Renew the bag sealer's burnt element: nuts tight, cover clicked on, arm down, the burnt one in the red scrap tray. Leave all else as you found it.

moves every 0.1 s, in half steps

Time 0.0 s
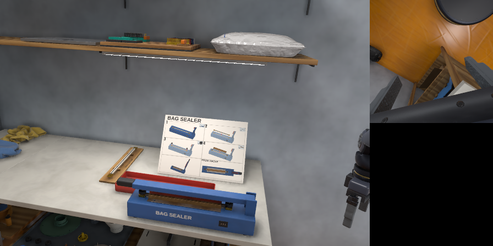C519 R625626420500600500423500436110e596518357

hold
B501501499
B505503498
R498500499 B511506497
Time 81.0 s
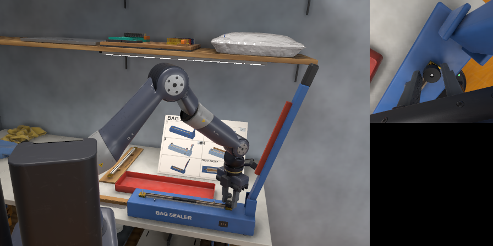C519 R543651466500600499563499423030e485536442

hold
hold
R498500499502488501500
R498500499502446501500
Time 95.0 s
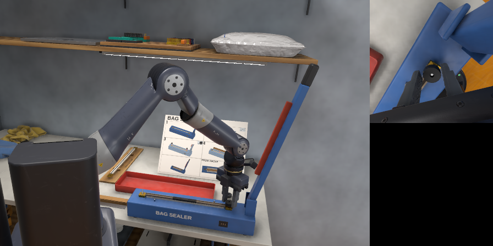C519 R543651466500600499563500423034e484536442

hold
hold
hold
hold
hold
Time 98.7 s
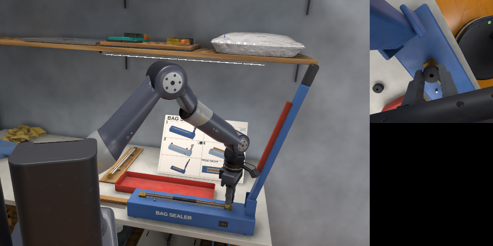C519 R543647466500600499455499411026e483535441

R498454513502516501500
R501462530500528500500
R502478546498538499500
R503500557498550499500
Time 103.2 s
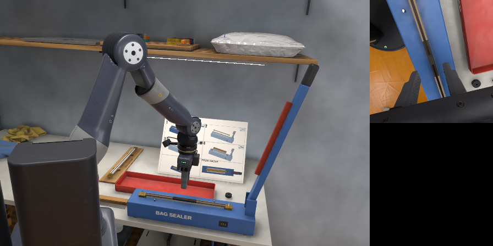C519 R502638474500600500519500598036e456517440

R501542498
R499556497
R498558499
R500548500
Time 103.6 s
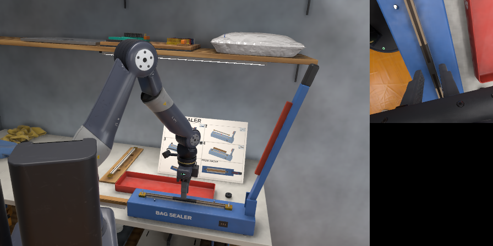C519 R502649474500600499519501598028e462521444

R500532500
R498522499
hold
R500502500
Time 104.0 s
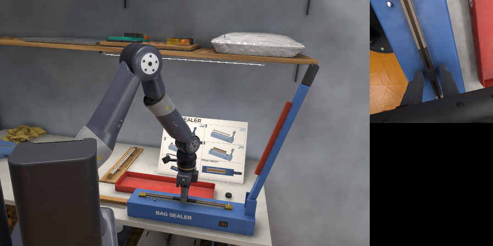C519 R502654474500600499519501598028e465524447

hold
hold
R500498500500500500472
hold
hold
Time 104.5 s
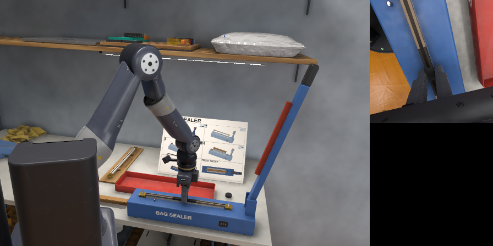C519 R502654474500600499519501598012e465524447

R498500499
hold
hold
R498498499
R498490499
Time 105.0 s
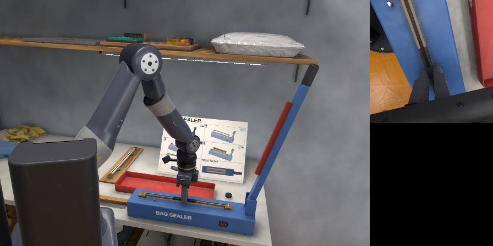C519 R502653474500600499519501598011e465524447

R500478500
R500466500
R497462505
R489470523
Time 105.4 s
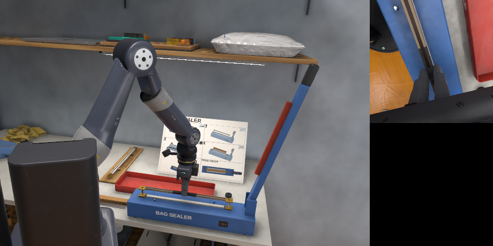C519 R502646475500600500519500598011e461521444

R481482544
R469496567
R462506586
R458516595500502500500
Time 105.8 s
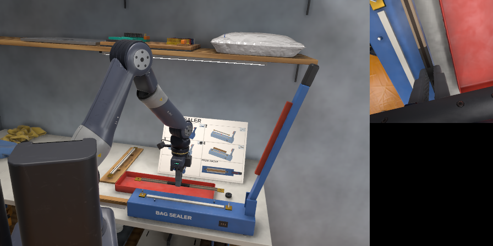C519 R495646491500600499519501598011e458522451

R456522599
R459528598
R460532594
R465536581
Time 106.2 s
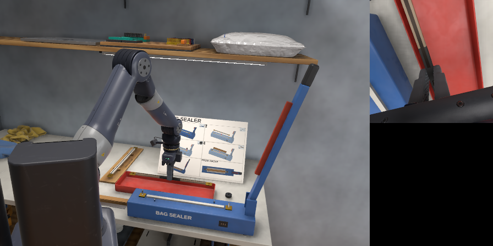C519 R486653512500600499520501598011e456529465

R471536564
R481530540
R490520520
R497510505
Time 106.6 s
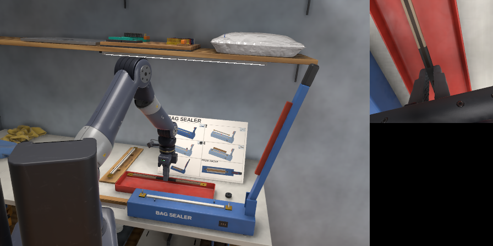C519 R482659520500600499520501598011e455536473

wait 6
R501498498
hold
hold
hold
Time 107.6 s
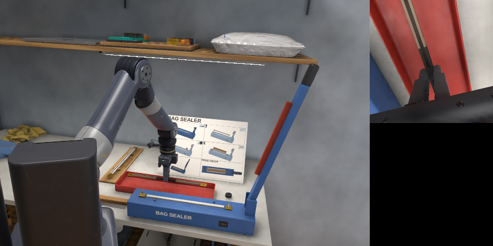C519 R483659520500600499520501598011e456536473

R498508499
R498516499
R501524498
R501528498
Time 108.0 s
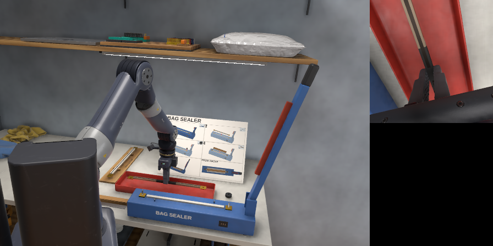C519 R483663520500600499520501598011e456538474

R498526499
R498522499
R501520498
R501522498
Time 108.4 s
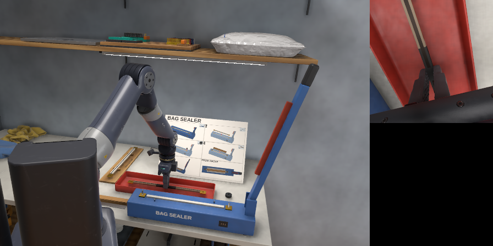C519 R483669520500600499520501598011e458541477

R498520499
R498514499
R499508497
R501502498
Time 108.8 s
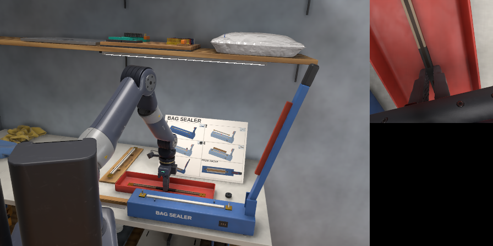C519 R483672520500600499520501598011e459543478

hold
hold
R500498500
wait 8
R498498499500500500533
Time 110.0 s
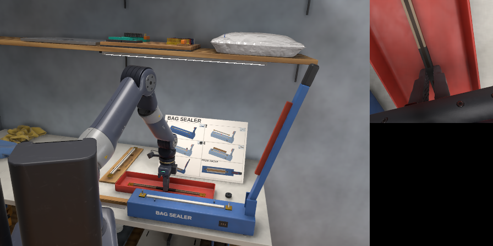C519 R483672520500600499520501598011e459543479

hold
R501500498
R501500498
hold
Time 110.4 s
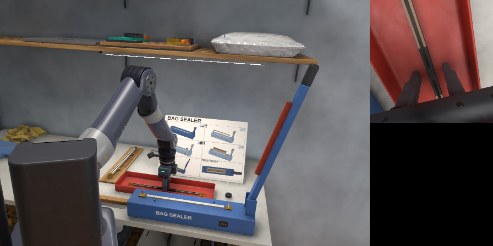C519 R483672520500600499520501598043e459543479

hold
R498494499
R499484497
R495470502500498500500
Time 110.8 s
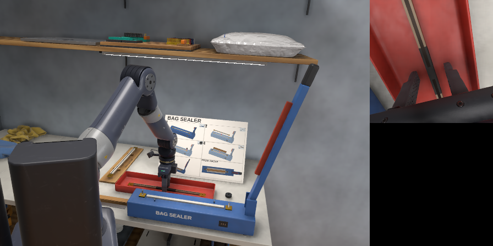C519 R483670520500600499520501598044e458542478

R488458512500492500500
R470446530500480500500
R451442550500470500500
R437444565500460500500
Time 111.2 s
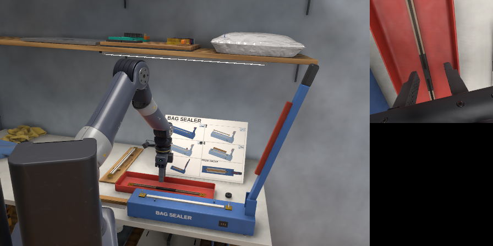C519 R476659527500600499506501600044e452537476

R429450572500450500500
R427454576500438500500
R425456577499428502500
R425462577499422502500
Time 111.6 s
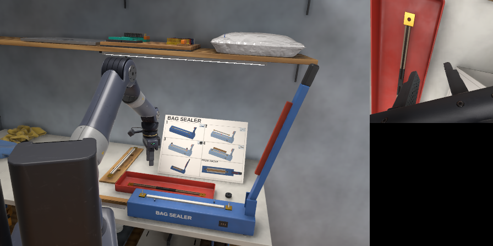C519 R460649544501600499461501592044e441538480

R426466578501420503500
R424468578501422503500
R423468580502426501500
R424474578500436500500
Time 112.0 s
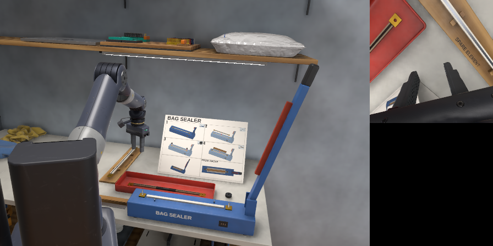C519 R443642561501600499416501555044e433544487

R424476578500448500500
R429484572501460503500
R439490561501472503500
R457500543500482500500
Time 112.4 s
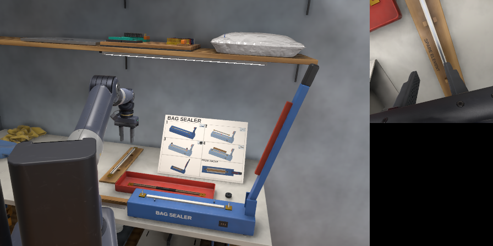C519 R428638577500600499403501525044e425557496

R476506526502490501500
R489506513502494501500
R496502503
hold
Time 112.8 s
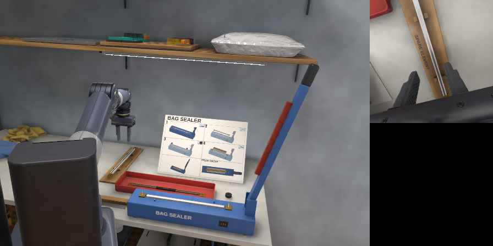C519 R424639581500600499402501519044e423562499

hold
hold
R501506498500500500484
R501518498
R500534496
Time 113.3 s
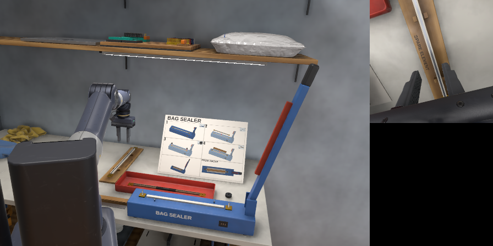C519 R424642581500600499402501519033e423563499

R501548494
R499558493
R498564495
R498564495
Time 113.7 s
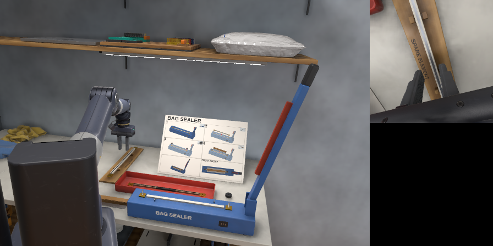C519 R424654580500600499402501520028e423567501

R500560496
R502548496
R501536498
R501524498
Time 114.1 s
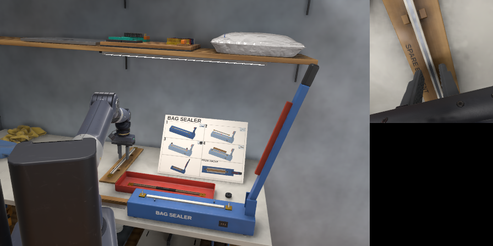C519 R424665580500600499402501519028e423573503

R499518497
hold
R501500498
hold
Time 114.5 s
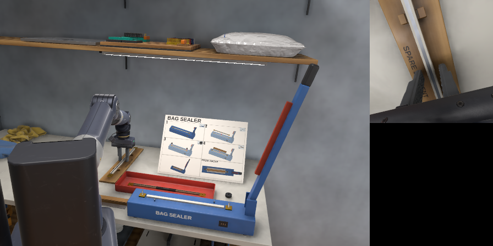C519 R424668580500600499402501519028e423574503

hold
R501498498500500500472
hold
hold
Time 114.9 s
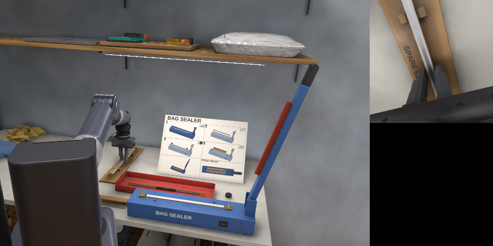C519 R424668580500600499402501519012e423574503

hold
hold
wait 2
R498488499
R497480496500502500500
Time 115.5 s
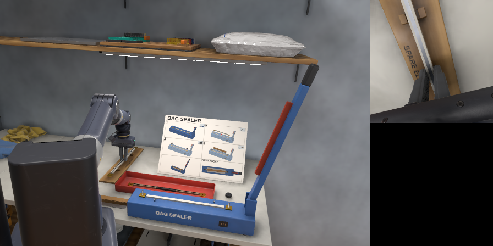C519 R424667580500600499402501520011e423574503

R490478480502504501500
R484482456500508500500
R488478429500512500500
R500474409500518500500
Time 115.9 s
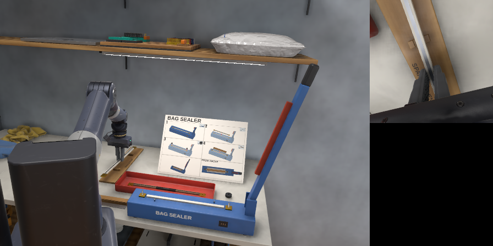C519 R421663568500600500404500527011e422561498

R520472401500522500500
R537472398498526499500
R549474399498532499500
R558476404500536500500
